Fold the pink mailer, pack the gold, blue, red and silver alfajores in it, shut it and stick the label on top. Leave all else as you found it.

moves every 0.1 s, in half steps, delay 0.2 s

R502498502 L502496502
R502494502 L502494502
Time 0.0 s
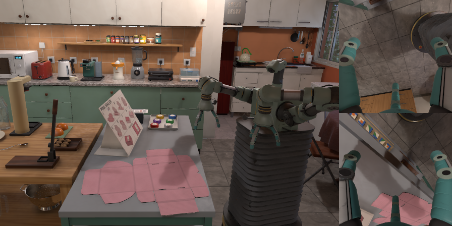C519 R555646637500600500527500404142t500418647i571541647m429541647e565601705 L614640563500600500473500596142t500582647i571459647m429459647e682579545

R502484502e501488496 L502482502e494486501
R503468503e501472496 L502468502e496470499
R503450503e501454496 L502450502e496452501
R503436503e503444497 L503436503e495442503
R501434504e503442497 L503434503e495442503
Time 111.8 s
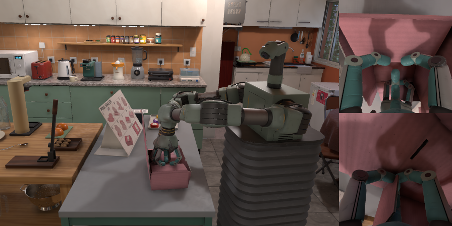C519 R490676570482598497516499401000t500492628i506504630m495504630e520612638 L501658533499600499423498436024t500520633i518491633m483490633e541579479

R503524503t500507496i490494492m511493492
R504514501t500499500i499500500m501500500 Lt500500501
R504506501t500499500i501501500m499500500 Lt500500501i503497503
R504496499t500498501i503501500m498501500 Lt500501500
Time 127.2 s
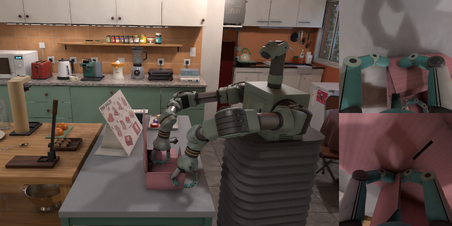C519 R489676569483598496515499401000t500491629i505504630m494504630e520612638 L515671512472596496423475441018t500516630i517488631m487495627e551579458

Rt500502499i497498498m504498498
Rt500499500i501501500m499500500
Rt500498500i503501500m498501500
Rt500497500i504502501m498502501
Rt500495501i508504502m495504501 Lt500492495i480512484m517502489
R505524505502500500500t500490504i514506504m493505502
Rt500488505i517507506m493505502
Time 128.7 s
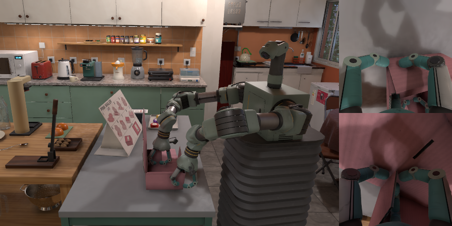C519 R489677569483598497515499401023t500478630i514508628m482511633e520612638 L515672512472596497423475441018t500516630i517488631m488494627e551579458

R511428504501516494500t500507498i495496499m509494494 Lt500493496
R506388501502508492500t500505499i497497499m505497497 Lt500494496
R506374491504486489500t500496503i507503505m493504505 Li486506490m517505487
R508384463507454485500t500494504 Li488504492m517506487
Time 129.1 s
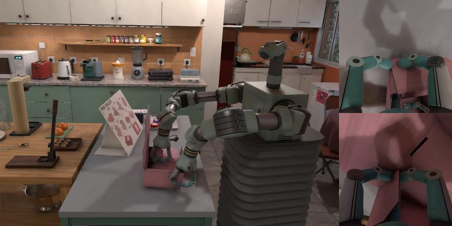C519 R490674570485599498510500401011t500484630i511507628m490506628e520609638 L514672513472596497423475441013t500515629i512491628m488492627e551579458

R507404428507430485500t500493504i508504505m492505505 Lt500494496i489504494m517506486
R506438389507424487500i503502501m495503502 Li489503494
R505470364504430493500t500499500m498501500 Lm517507485
R506488348501438494500t500501499 Li489502495
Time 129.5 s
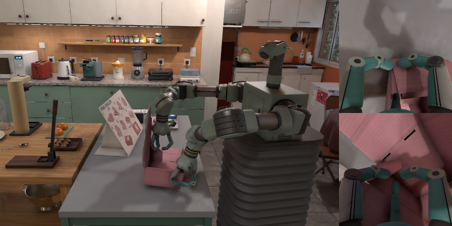C519 R491653563494600500534502406024t500479633i517509633m484510633e517595633 L514672513471596497423475441012t500515630i510493627m489492627e551579458

R507494346501440496500 Lt500495496i490501495
R507494344501440496500 Lt500499499i494497499m513505489
R506494348500440498500t500501500 Lt500500499i495496500m512505490
R507494354500444498500
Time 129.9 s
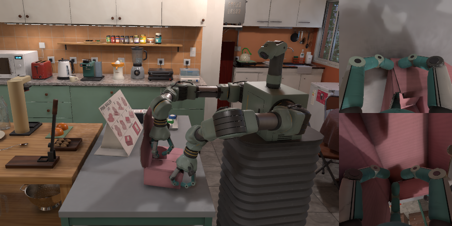C519 R492651538498600500566501425025t500479633i517510633m482510632e515590609 L514672513471596497423475441011t500514629i510493627m489492627e551579458

R507494364500448498500 Li495495501m512506489
R506494405500462500500
R505496450 Li495495501
Lt500499499i494495499m513507487
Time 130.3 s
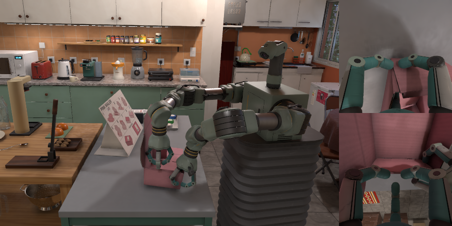C519 R493650514501600501587500450024t500480633i517510633m482510632e522588580 L514672513471596497423475441012t500515629i511493628m489492627e551579458

Lm513508487
R501498506498500500500 Lt500499500i495495500m512507488
R503498505
Lt500498499i494495500m513508487
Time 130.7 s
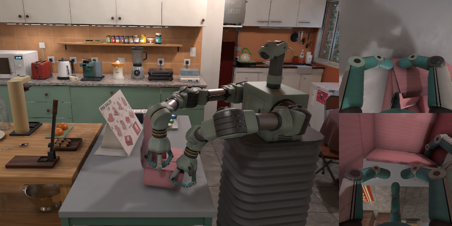C519 R493650510500600500589500455024t500480633i517510633m482510632e526588572 L514672513471596497423475441012t500515629i511493628m489492627e551579458

R500502508500508500500 Lt500499500i495494501m512508488
R487508522500522500500
R481514531500528500500 Lm512508487
R486516526500522500500 Lt500499499
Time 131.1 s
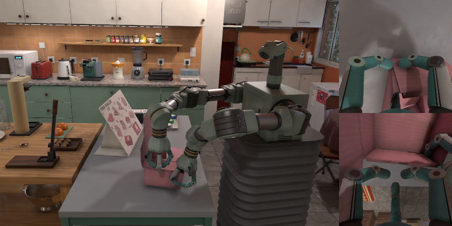C519 R493650510500600500589500454024t500480633i517510633m482510632e526588572 L514672513471596497423475441012t500515629i511493628m489492627e551579458

R495518515
R501520506 Lt500497498i493496498m513510485
R503520505 Lt500496497i490497497m515511483
R503516505 Lt500494496i488498495m516512480
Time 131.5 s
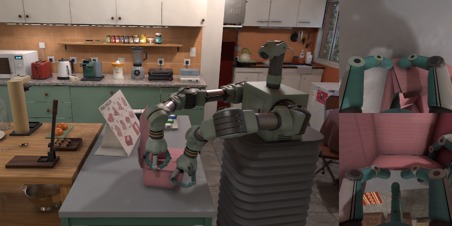C519 R490653513500600500583500444024t500480633i517510633m482510632e524590575 L514672513472596497423475441012t500515629i512493629m490491627e551579458

R503510505
R505508505t500499500 Li488497496m514511483
R505510503 Lm514512483
R505518505 Li488496496
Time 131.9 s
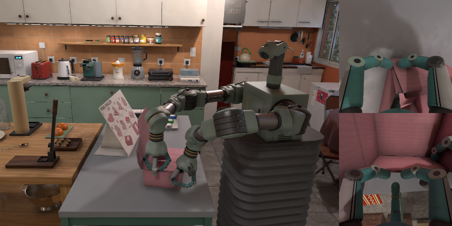C519 R490656513500600500583500444024t500481632i517510632m482510632e524592575 L514672513472596497423476441012t500514629i512493629m489491627e551579458

R505528505
R505536507t500499502i501501502 Li488495496m514512482
R505540507
Rt500499504i501500504 Lm514513482
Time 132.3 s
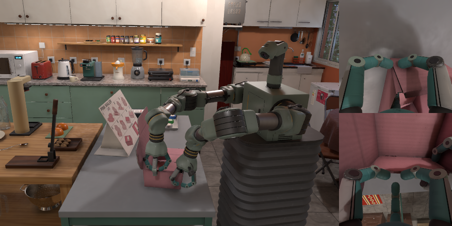C519 R490657513499600500583500444024t500481630i516510630m482510632e524593575 L514672513472596497423476440012t500514629i512493629m489491627e551579458

Rt500498505i502500506
Lm514513481
Rt500497506i502499507
Rt500497507i503499508 Li489494497
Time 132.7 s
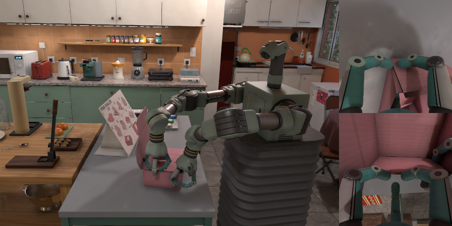C519 R489657514499600500583501444023t500481629i516511629m482510632e525593575 L514672513473596497424476440012t500514629i512493629m489491627e551580458

Lt500496498i492497498m513510486
Rt500496507i504499508 Lt500498499i497499499m505505495
Rt500496507i504499508 Lt500501500i501500500m499500500
Lt500502500i502499500m498499500
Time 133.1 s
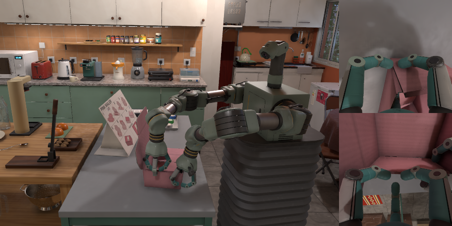C519 R490657514499600501583501444023t500481631i516510630m482510632e525593574 L514672513473596497424476440012t500514629i512493629m489491627e551580458

Rt500495507i505500508 Lt500504500i503498500m497498500
Rt500495507i505500508
Ri506500508
Rt500495507 Lm499498500
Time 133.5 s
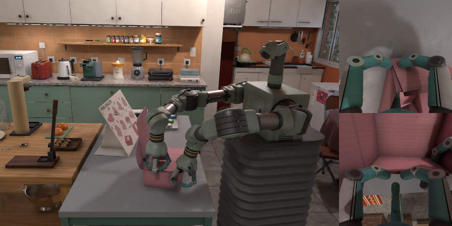C519 R490657514499600501583501444023t500481632i516510631m482510632e525593574 L514672513472596497424476440016t500517629i514492629m487492627e551580458

Rt500495507i507501508 Lm500498500
Lm500497500
R505540505
Rt500494508i508501509
Lm501498500
Ri509501509
Ri509502508
hold
Rt500493506i510502508
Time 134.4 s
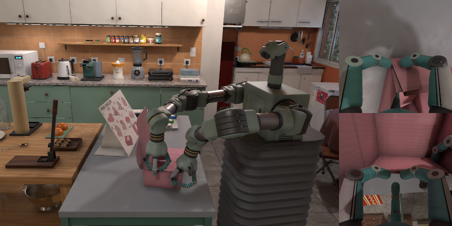C519 R490656514499600501582501443023t500481633i516509632m482510632e525593574 L514672513471596497424475440020t500518629i515491629m485489627e551580458

hold
Ri511503508
Lm501499501
hold
R503536505i512504508
R503524505t500494506
R503514505
R503504505i513505508 Lm501499499
R503498507t500494505i513505508
R505494507
R504494509498502500500i512506506
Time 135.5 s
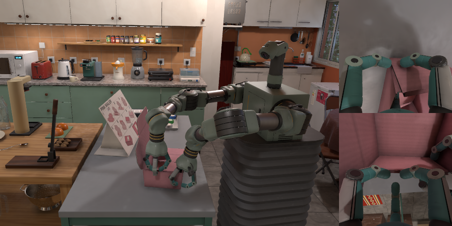C519 R490656514500600501582501443023t500480633i516509633m482510632e525592574 L514672513472596497423476440019t500518629i515491629m486489628e551579458

R505496507498506500500t500498500i509505504
R505498505498508500500t500500499i507504503
Rt500502498i505503502 Lm501501500
Rt500503497i503502501
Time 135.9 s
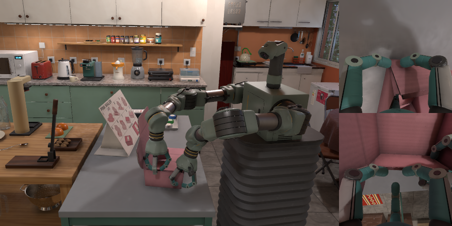C519 R490655514500600500582500443031t500475637i522511637m482510632e524592576 L514672513471596497423475441020t500518629i515491629m486488628e551579458

Rt500504497i501502500 Lm500502500
Ri500501499 Lm500502499
R503498505i499501499 Lm500502499
Rt500501499i499500499 Lm500502499
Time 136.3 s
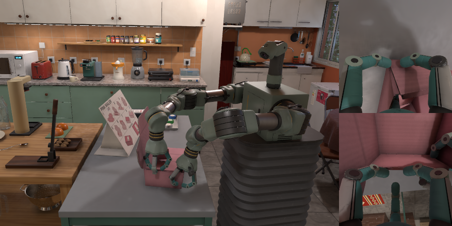C519 R490655514500600500580500441029t500478634i523512636m482510632e524592576 L514672513471596497423475441020t500518629i515491629m487488628e551579458

Ri498499498
hold
Ri497498498
Ri497498499
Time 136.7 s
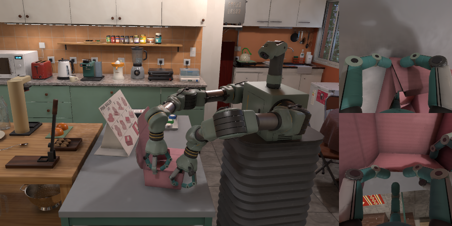C519 R490655514501600500580499441027t500480633i521512635m482510632e524592576 L514672513471596497423475441019t500518629i515491629m486490627e551579458

R505496507500506500500
R506496510500508500500
R506500510500508500500
R505506507 Lm501500500
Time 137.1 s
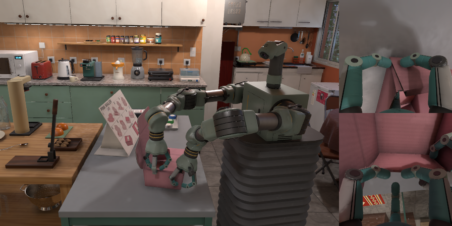C519 R490655514500600500579500439024t500480632i518510633m482510632e524592576 L514672513471596497423475441019t500518630i515491629m486490627e551579458

R505510505 Lt500499499
R503512505
R503518505
R503526507
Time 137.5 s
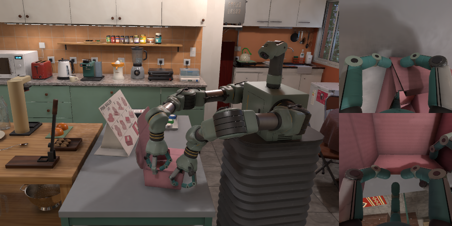C519 R490656515500600500578500437024t500480632i517510632m482510632e523592578 L514672513471596497423475441019t500518629i515491629m486490628e551579458

R503534507
R503540507t500499502
R503540505
Rt500498504i502499504
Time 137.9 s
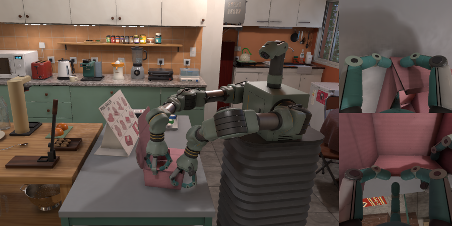C519 R490657515500600500578500437023t500481630i516510630m482510632e523593578 L515672513471596497423475441020t500519629i515491629m486490628e551579458

R505538505t500497505i502499505
Rt500497506i502498506 Lm501500499
Rt500496507i502498507 Lt500498499
hold
Rt500495508i503498508 L500498502500506500500
Rt500495508 L498496500503514497500
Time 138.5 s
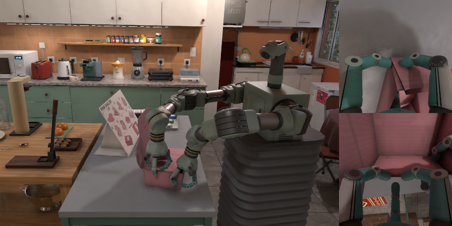C519 R490657516500600500578500437023t500482629i516511629m482510632e523593578 L515672513471596497423475441020t500519629i515491629m486490627e551580458

Ri504498508 L496494499503520495500
Rt500494508 L494494499506524493500
Ri505498508 L492494498503528497500m502500500
Rt500494508 L492494498499534504500e508490491
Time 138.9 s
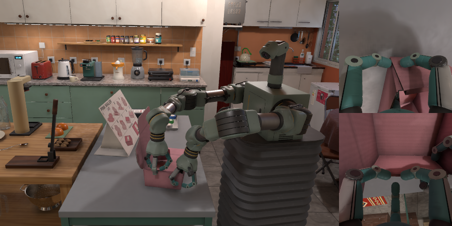C519 R490657515499600500578500437023t500482631i516510631m482510632e523593578 L515672513472596499421476444020t500518629i515491629m486490627e552579457

Rt500493508i506498508 L487496501496532509500t500498499e502490500
L481498504m503501499
Rt500493508i507499508 L474500507
R503542505500500498500 L470502508501508504500i497503499
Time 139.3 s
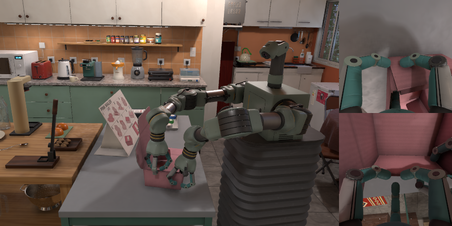C519 R490657515500600500578500437023t500481631i516510631m482510632e523593578 L513671512473596503412477458021t500518629i516489630m484490629e553578455

Rt500493508i508499508 L470502508t500499500i496505498m504501498
Rt500493508i508500508 Li494507498m504503498
Ri509501509 Li496505498m504504497
Li497503498m504505497
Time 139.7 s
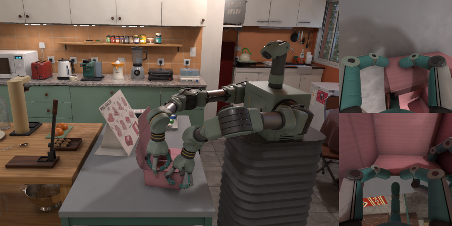C519 R491656515499600500578501437023t500480632i516509632m482510632e523593577 L510671512471596504411475463022t500517629i517489630m485487629e552578456

Ri510501509 L493500505i497501499m504506497
Lt500500501i498500499m504507497
R501542506 Lt500503504i498499503m496504503
R501532504i511502509 Lt500504504i499499504m494502504
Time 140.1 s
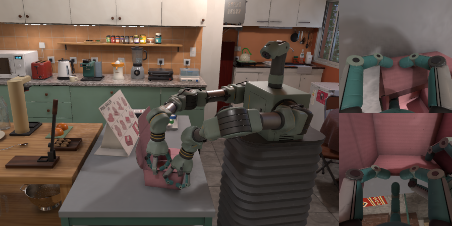C519 R491656515499600500578501437023t500481632i516509632m482510632e523593577 L509671513471596505410475463019t500517629i514494629m485486629e552578456

R500520502500502498500 L495502505
R500512500i512502509 Li496500502
R500506500 L500502502t500496499i496501498m504502499
R502506502t500492505 Lt500489494i487505491m513508492
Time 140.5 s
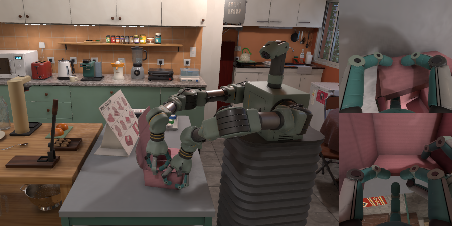C519 R490656515500600500577500437023t500481633i516509633m482510632e523593577 L508671513471596505410475464024t500521633i515494633m480488632e552578457

R501508504i511503506 Lt500483489i480509482m521512484
R503508505i510504505 L502496502t500486491i481509484m519511485
Rt500495502i509505504 Lt500490495i487503492m517510488
Li489503494m514508492
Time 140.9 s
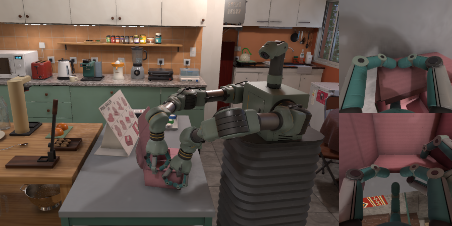C519 R490655515500600501577500436027t500478636i520507636m482510632e524592577 L508672513471596505410475464007t500511628i507499627m486492629e552579457

Rt500497501i507505503 L502496500t500491495i487504491m516509489
R505512505i506506502 Lt500490494i486505489m517510487
R505516507t500499500i505506502 Lt500491493
R505524507t500499500 Lt500492494i488504490m515509488
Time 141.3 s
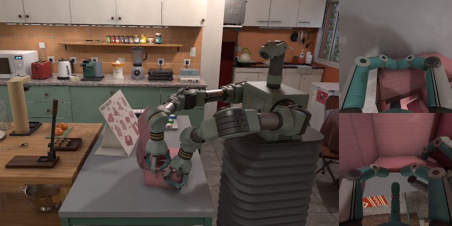C519 R490655515500600500577500436027t500477635i520508635m482510632e524592577 L508672513471596505410475463006t500510629i507499628m486492631e552578457

R507530508t500499500i503506502 Lt500494495i489503491m514508489
R507538508t500499501i503506503 Lt500494496i490503493m513508491
R507542508 Lt500495496i491502493m512507491
R507542506t500499503i502505505 L502498502
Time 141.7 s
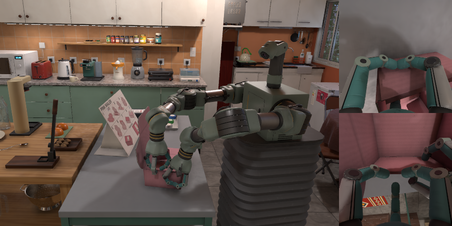C519 R490656515499600500577501436027t500479632i520510632m482510632e523592577 L508672513471596505410475463006t500510629i506499628m486491631e552578456

Lt500495497i492502494m511507492
Ri503504507 Lt500496497
Ri503503508
Li492501495
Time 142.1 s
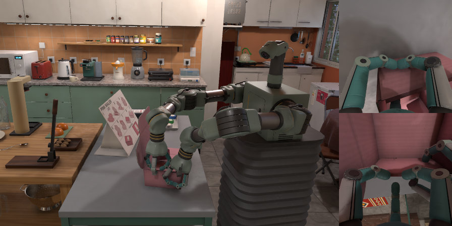C519 R490657516499600500577501436025t500481630i518511630m482510632e523593577 L508672513471596505411474463006t500511629i507499628m486491631e552579456

Ri503503509 L502498502m510506492
Rt500498505
hold
Ri504503510
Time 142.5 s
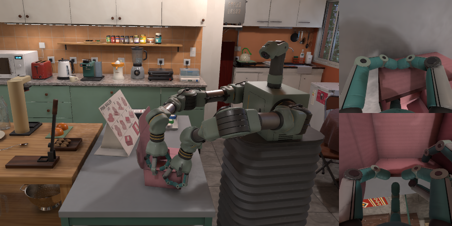C519 R490657516499600500577501436025t500480630i518511630m482510632e523593577 L508672513471596505411474463007t500511629i506500628m486492631e552579457

Rt500497505
hold
Ri505503510
Ri506503510 L503498505t500497498i495500496m509505493
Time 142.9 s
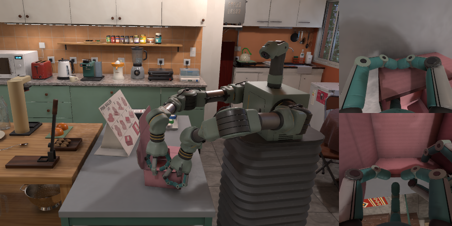C519 R490657515500600500577500436023t500481631i516510631m482510632e523593577 L508672512471596505411474463007t500511629i506500628m486492631e552579456

Rt500496505i507503511 L505498507500498500500t500504501i503495501m503502497
L504498509t500510504i511491504m497498501
Ri508504511 Lt500511504i513490505m495497502
Rt500496505 L501498506t500509503i512489504m494496502
